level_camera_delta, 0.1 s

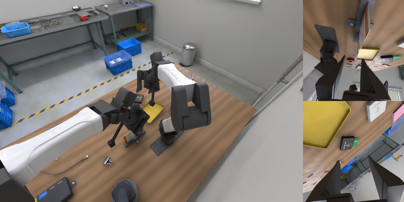R -46 517 513, -51 75 41, -86 -41 -31, 75. L -66 538 301, 46 80 37, -63 0 78, 45. Camera 1442, 0 76 65, 100 0 0

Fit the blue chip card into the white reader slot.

R500500500500500500500 L498518510498499500500
